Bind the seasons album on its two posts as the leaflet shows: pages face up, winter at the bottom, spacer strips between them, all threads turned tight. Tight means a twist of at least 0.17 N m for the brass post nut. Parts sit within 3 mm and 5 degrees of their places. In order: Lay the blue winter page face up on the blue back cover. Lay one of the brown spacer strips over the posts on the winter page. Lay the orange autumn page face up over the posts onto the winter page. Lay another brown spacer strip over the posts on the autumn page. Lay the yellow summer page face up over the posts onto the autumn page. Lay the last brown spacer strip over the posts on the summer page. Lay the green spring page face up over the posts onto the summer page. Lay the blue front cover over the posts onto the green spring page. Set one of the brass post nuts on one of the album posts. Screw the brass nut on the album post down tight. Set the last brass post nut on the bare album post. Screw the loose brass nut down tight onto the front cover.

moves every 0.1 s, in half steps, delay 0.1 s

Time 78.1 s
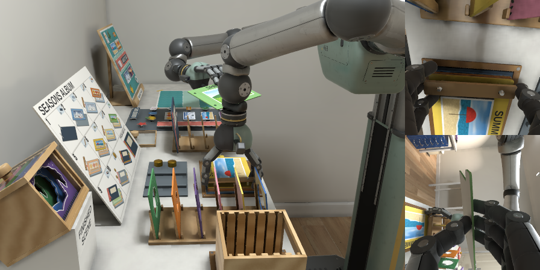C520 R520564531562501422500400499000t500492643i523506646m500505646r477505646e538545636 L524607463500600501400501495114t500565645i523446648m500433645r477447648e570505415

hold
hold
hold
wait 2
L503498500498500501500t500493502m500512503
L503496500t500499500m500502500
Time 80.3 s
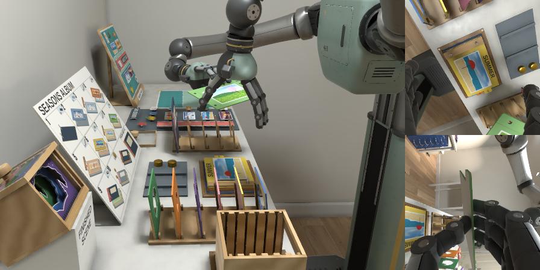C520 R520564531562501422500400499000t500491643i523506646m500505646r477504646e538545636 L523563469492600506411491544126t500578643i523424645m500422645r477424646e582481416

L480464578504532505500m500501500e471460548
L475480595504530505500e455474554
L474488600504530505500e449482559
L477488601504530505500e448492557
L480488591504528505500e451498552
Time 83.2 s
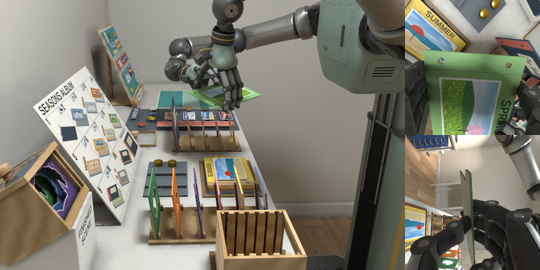C520 R519564531562501422500400499000t500491643i523506645m500505646r477504646e538545636 L514564505489598518432479570115t500568646i523435647m500435647r477435647e565477433

R504494499 L503494500
R504494499t500499500i500501500m500501500
R503494500r500500499 L503494500
Rt500497500i500502500m500503500r500503500
R502494499t500492501i500507500m500508500r500509500 L502494499
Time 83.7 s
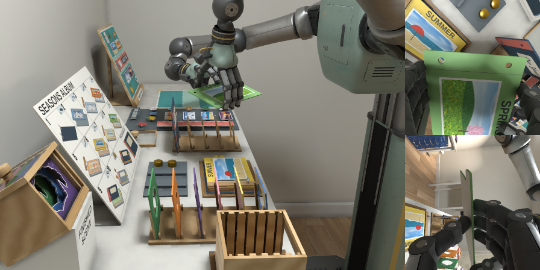C520 R520563531562501422500400499001t500489644i523508646m500507646r477506647e538545636 L514563505489598518432479570115t500568646i523435647m500435647r477435646e565477433

Rt500488501i500509500m500510500r500512500
R503494500t500492501r500509500 L503494500
Rt500496500 L503496498500498500500
R495496511t500500501 L506500488500494500500
R484500522t500501500i500501500 L513508473499490498500
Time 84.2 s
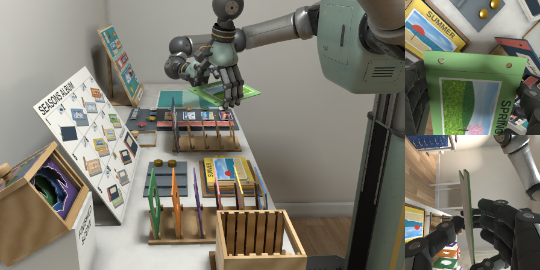C520 R519562531562501422500400499020t500479645i523517646m500517646r477517647e538545636 L514562505489598518432479570115t500568646i523435647m500435647r477435646e566477433

R470500534502496506500 L524516451496480495500e518506474
R462502540507492513500 L531524431495472494500e527510463
R462500533512488523500 L536526420495468494500
R465498523516482535500 L538530416495466494500
R467496516519478543500 L532538428494462492500
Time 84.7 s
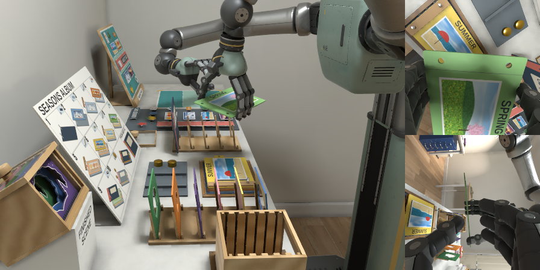C520 R511563540566510425510401495020t500480645i523517646m500518646r477518647e533527632 L520568490490599513418484555115t500568646i523435647m500435647r477435646e572480424

R468496513520476545500 L523550444493460490500
R469500512522476544500 L514566468493458490500
R468502513522476544500 L505578486493454490500e463526517
R471502514520476545500 L499584496493454490500
R473502514520476545500 L497578500494458492500
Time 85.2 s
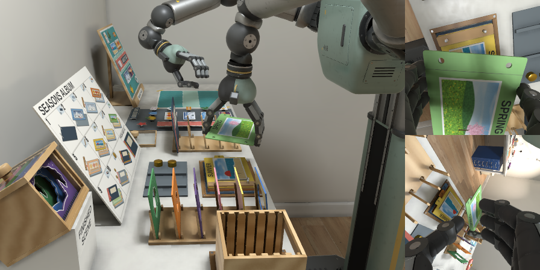C520 R501563544568550446550415485020t500480645i523517646m500518646r477518647e530498613 L525584477495600504402495519115t500568646i523435647m500435647r477435646e572487420

R472504513520478545500 L500568500495468494500
R473508510522478544500 L501554502498482497500
R474512512522476544500 L501536502499492498500
R472514513520476545500 L503520500
R472514513519476543500
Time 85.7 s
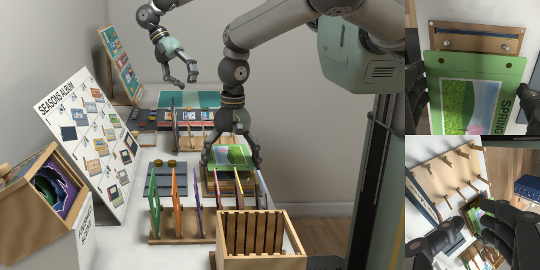C520 R492566548549583472583446486020t500480645i523517646m500518646r477518647e535481599 L524601476501600500400501494115t500568646i523435647m500435647r477435646e563496424

R472512513519478543500 L502500503500500503500
R474512512519478543500e514480478
R477512512516480540500e506492491
R484512509514484529500e502498496
R490506507510490520500e499504498
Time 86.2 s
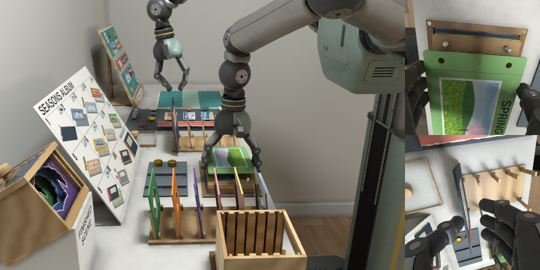C520 R483570551516599495599484500020t500480645i523517646m500518646r477518647e540473593 L525602476500600500400500494115t500568646i523435647m500435647r477435646e563497424

R496502505
hold
L501496502r500509502
hold
hold
hold
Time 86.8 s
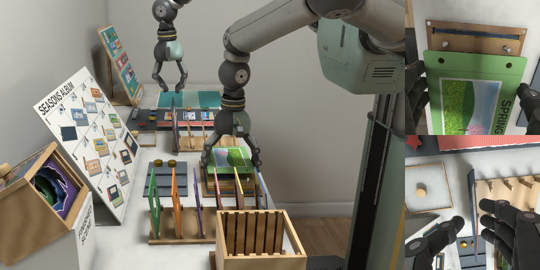C520 R481571552507600500600493504020t500480645i523517646m500518646r477518647e540473593 L524602477500600500400500494115t500568645i523435647m500435647r477435647e563497424

hold
L502498503
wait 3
L502498499
L502500496
L503500493502500499500
L503500490
L503500490
L501502492
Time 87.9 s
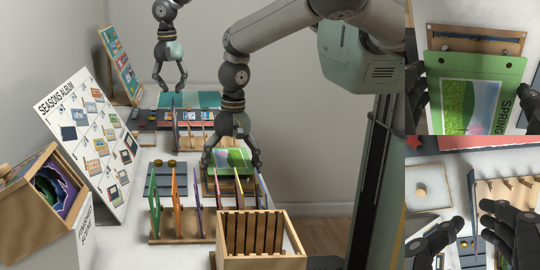C520 R481571552507600500600493504020t500480645i523517646m500518646r477518647e540473593 L525603475500600501400500494115t500568645i523435647m500435647r477435647e564497423

L501502492501502502500
L503500493
L504500495
L502502499
L501504502
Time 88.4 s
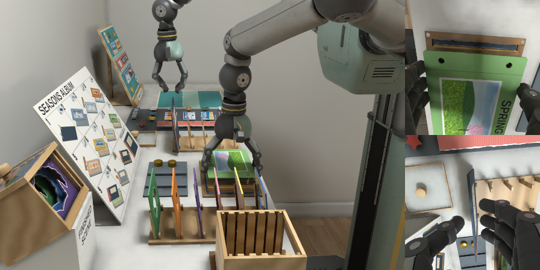C520 R481571552507600500600493504020t500480645i523517646m500518646r477518647e540473593 L525603472500600502400500495115t500568645i523435647m500435647r477435647e566498421

L501506502
L501506502
L502506503502500499500
L504508502
L504508502e493500507
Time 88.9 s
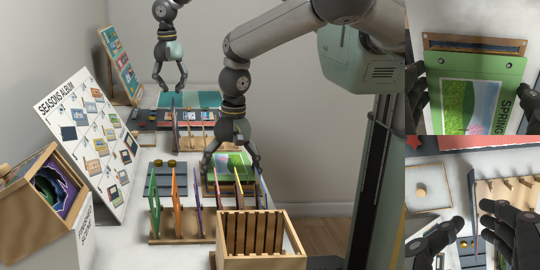C520 R481571552507600500600493504020t500480645i523517646m500518646r477518647e540473593 L524605472500600502400500495115t500568645i523435647m500435647r477435647e565499421

L501508502
L501506502
L504504502
hold
hold
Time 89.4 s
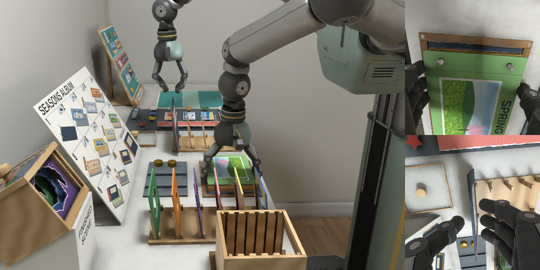C520 R481571552507600500600493504020t500480645i523517646m500518646r477518647e540473593 L525608472500600502400500495115t500568645i523435647m500435647r477435647e564500421

L501498502
hold
R502506503 Lt500494502i500503501m500503501r500504501
R502518503e485522503 L501496502t500501500i500500501m500500501r500500501
R504534502500500503500e477536509 Li500499500m500499500r500499500
R504548502e473546514 L502494503
R505548504t500503500i500498500m500497500r500496500e474548512 L502494503t500501500i500499500m500499500r500499500
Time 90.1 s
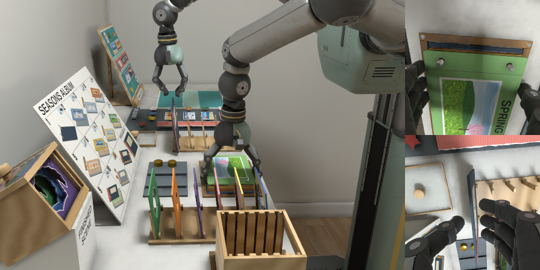C520 R481576552507600500600493504020t500480645i523517646m500518646r477518647e538476595 L525608472500600502400500495118t500570645i523434647m500434647r477434647e564499421

R505532504t500505500i500496500m500496500r500495500e482536506 L501494502i500499500m500498500r500499500
R505516504m500496500r500495500e490520500 L503486500t500505500i500495500m500495500r500495500
Rt500505500i500496500m500496500r500495500e493512497 L503472500t500505500i500494500m500494500r500493500
Rt500505500i500496500m500496500r500495500 L501456502498502501500
R503498500i500496500m500496500r500495500 L498442501498504501500t500501500r500498500
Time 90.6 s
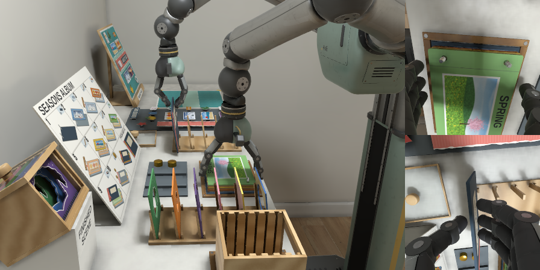C520 R482584553506600500600494504011t500485645i523514646m500514646r477513647e534483598 L525604472500600502400500495126t500574645i523429647m500429647r477429646e565498421

Rt500505500i500496500m500496500r500495500 L494440502501510502500t500502499i500497499m500497499r500498499
Rt500505500i500496500m500496500r500495500 L489450498502516503500t500505497i500494497m500494497r500495497
Ri500496500m500496500r500498499 L486460498501520504500t500507496i500493496m500493496r500493496
Rt500499500i500496500m500495500r500499499 L488468497501522504500m500495497r500495497
R500492503t500506497i500498499m500498499r500495498 L486468498501522504500
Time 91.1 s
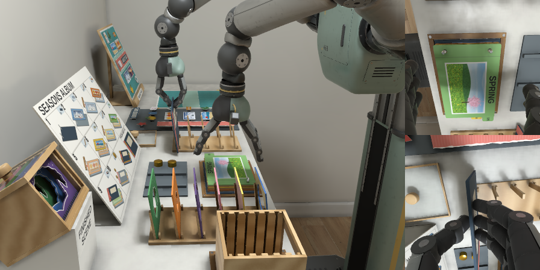C520 R482583553506600500600494504002t500489645i523509646m500509647r477508647e534484598 L522591472498600503400497506126t500579643i523422645m500422645r477422644e570491420

R500478503t500518490i500492496m500492496r500489495e499502496 L486466498501522504500
R497456502t500529482i500487493m500486492r500483492e503496493 L486466498502522506500
R494432502t500531480i500485493m500484492r500482491 L486466498502522506500
R496412501 L486468498501520504500
R498402501 L486468498501520504500e505482504
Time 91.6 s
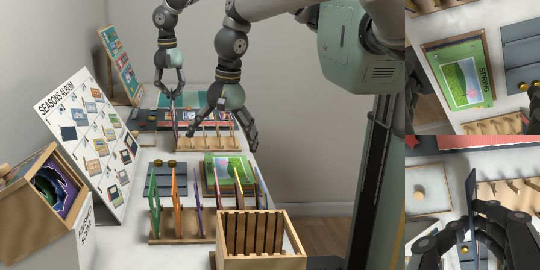C520 R481575553506600500600494504000t500491644i523507646m500507646r477507646e535481598 L518582471494600505404492528126t500582641i523419643m500420643r477420643e573488419

R501402502499500498500t500529481 L486466498502522506500
R506408501499502496500r500482491 L486468498502522506500
R513426498496506488500t500528482i500484492m500484492 L486468498501522504500
R523452491490512475500e510496453 L486468498501522504500
R532480487484518465500e500510458 L486468498501522504500
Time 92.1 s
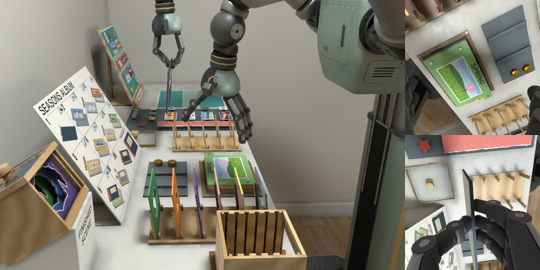C520 R481550552510599498599490502000t500492643i523508646m500507646r477507646e542470590 L513574470490599508412488546126t500583641i523419643m500420643r477420643e576484419

R540494484481522457500e489524471 L485468496501522504500
R542506482480524455500e483530493 L486468498502520503500
R543510484479524454500e476536515 L484466499502520506500
R545514484479524454500e470542534 L487466499502522506500
R547520483477524455500e466550549 L487466499502522506500
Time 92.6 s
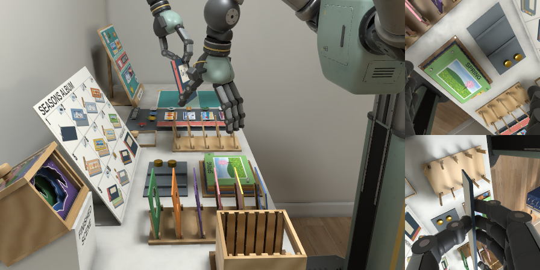C520 R491548546544587477587453488000t500492643i523508646m500507646r477507646e540475587 L509566468488599512424483563126t500583641i523419643m500420643r477420643e578481419

R544528483478524456500e464560560 L488468504501520504500
R544532483479524454500e464574563 L490470510501520504500
R544534483479524454500e466590566 L498476531501516502500
R546534482477526455500e472610577 L509480560501508502500
R546528482478524456500t500527483i500483491m500483491e480620588 L516484584501504502500
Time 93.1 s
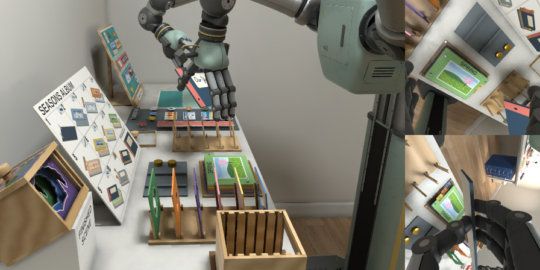C520 R503556540567555449555418484000t500492643i523508646m500507646r477507646e531492604 L506558471487598516438479576126t500583641i523419643m500420643r477420643e578478421

R545522484478522456500e493632586 L522488595
R547520483478524456500e512654588 L525490600
R546518482480524458500e529662581 L523492597
R540514484483522463500e538644564 L519492585
R528510487487516472500e537604537 L516494563
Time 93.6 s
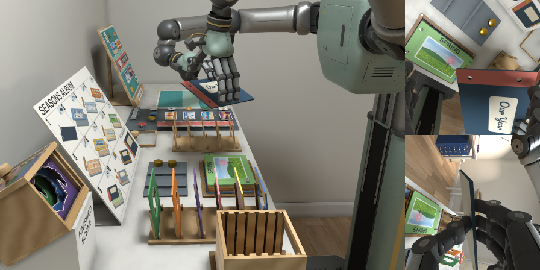C520 R515562534567515428515401494000t500492643i523508646m500507646r477507646e532530629 L511555495486598516439479577126t500583641i523419643m500420643r477420643e571473430

R517504490491510484500 L510496535
R510502493
hold
R503498498
L503498500
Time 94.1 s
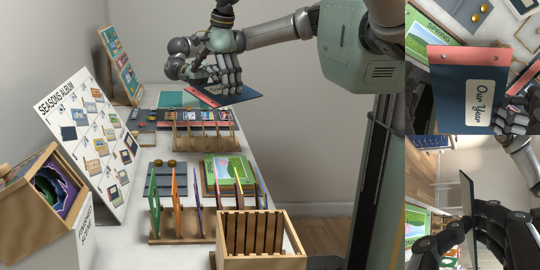C520 R519563532562501422501400499000t500492643i523508646m500507646r477507646e538546635 L513554504487598516439479577126t500583641i523419643m500420643r477420643e568472435

hold
L503500500t500497502i500501501m500502501r500499500
L502506499500498500500i500499500m500501500
L503516498502496499500t500494503i500502501m500502501r500501500
L503528500502496499500t500499500r500501500
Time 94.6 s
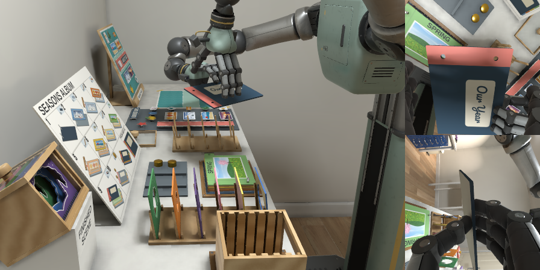C520 R519563532562501422501400499000t500492643i523508646m500507646r477507646e538546635 L512555504487598516439479576126t500581642i523419643m500421643r477419642e568472435

L503536500502496499500t500499501i500504502m500502502r500504503
Rt500526484i500482490 L501532502502496499500t500496502i500507503m500506503r500506504
L501520502t500492502i500509503m500509503r500510504
L501510502t500489502i500511502m500511502r500512502
Li500507501m500506501r500510501
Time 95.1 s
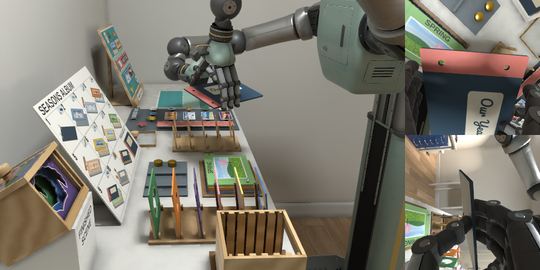C520 R519563532562501422501400499000t500492643i523507646m500507646r477507646e538546635 L512563505487598517436479574126t500576644i523426646m500426646r477425646e565477434

Lt500501500i500501500m500500501r500499500
Li500502501m500502501r500501501
Lt500495503i500505502m500505502r500504502
Lt500491504i500508503m500508502r500508503
hold
Lt500488504i500510501m500510501r500510501
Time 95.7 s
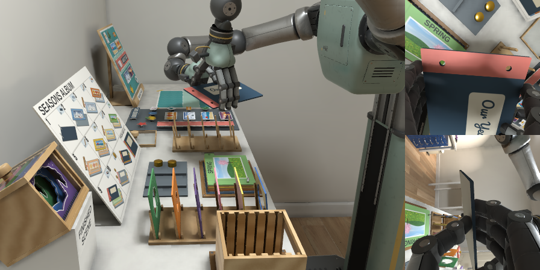C520 R519563532562501422501400499000t500492643i523508646m500507646r477507646e538546635 L512563505487598517436479574124t500573645i523431647m500431647r477431647e565477434

Rt500526485m500482490r500483492 Lr500509501
hold
Rt500521488i500485492m500485492r500486494 Li500508502
Rt500508496i500494497m500494497r500495498 L502496503
R504496499t500499500i500501500m500501500r500501500
R504494499 L501494502
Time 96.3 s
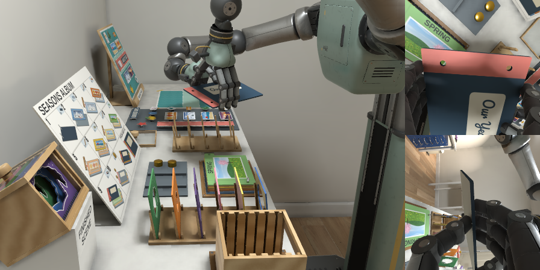C520 R519563532562501422501400500000t500491644i523508646m500508646r477507647e538546635 L512563505487598517436478574123t500574645i523433646m500433647r477432647e565477434

R505494496m500501500r500501500 L503494500
R505494496t500499500i500500499 L503494500
R503494498t500498500i500502500m500502500r500502500 L503494500
Rt500493500i500507500m500507500r500508500 L501494502
R503494500t500489500i500508500m500508500r500509499 L501494502
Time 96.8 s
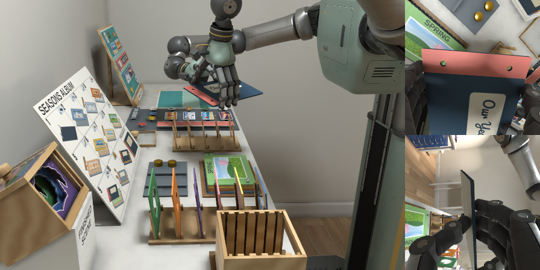C520 R519562532562501422501400500004t500489644i523511646m500510647r477509647e538546635 L512562505487598518436478574123t500574645i523433647m500433647r477433647e565476434

Rt500490501i500506500r500507500
R502496503t500495501r500504500 L503496498
R495496511t500499501 L508500487500494500500
R485498523 L516508474499488498500e509502486
R469500542 L527518451496480495500e518504474
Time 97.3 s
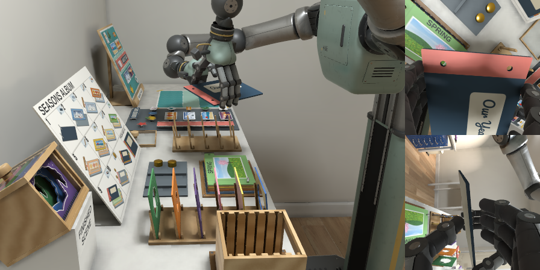C520 R518561534562501422501400500020t500480645i523518646m500517647r477518647e538545635 L513562503487598517434479572123t500574645i523433647m500433647r477433647e566476433

R454498560 L534524431497472492500
R448492567 L539530418497466492500
R449488566 L541532416497464492500
R461488552 L536540427496462491500
R476490535 L529548442494460492500
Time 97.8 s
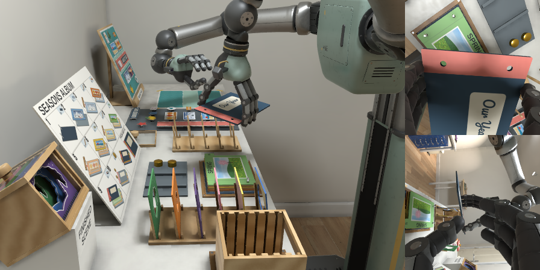C520 R504560550562501421501400500020t500480645i523518646m500518647r477518647e534527634 L522570483489599511415485550123t500574645i523433647m500433647r477433647e574481422

R490494520 L517562466493456490500e484522499
L507574485495452489500e463524517
L499582498495450489500
L500582503493452490500
L500570503495464494500
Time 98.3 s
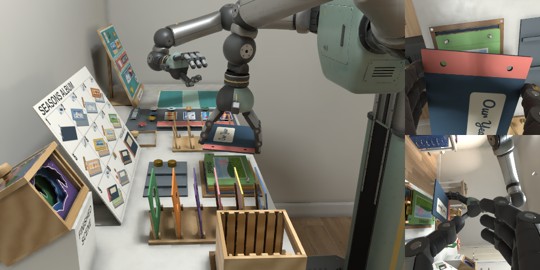C520 R502559554562501421501400500020t500480645i523518646m500518647r477518647e533522633 L524590477497600502400497509123t500574645i523433647m500433647r477433647e570489421

R504498499 L501558502498478497500
L503538500499490498500
L503522500
L503510500
hold
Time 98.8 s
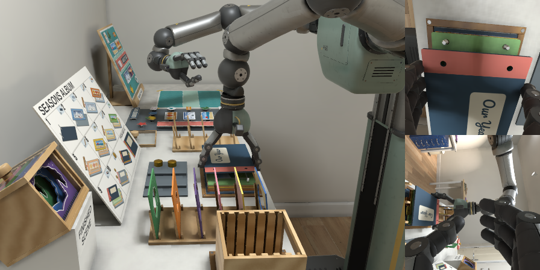C520 R502559553562501422501400500020t500480645i523518646m500518647r477518647e533522633 L524602477500600500400500494123t500574645i523433647m500433647r477433647e563496424

hold
hold
Lt500488504i500507501m500509502
hold
R503498498
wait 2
